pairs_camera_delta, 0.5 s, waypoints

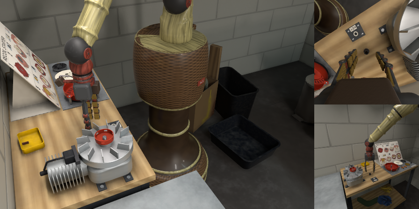R -237 60 1042, 1 81 59, -1 59 -81, 64. Base. Camera 718, 0 -81 -58

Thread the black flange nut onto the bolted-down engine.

position x=-2 y=+24 z=+19 rotation rx=-0.5 ry=-7.0 rz=-5.1 grip=-35
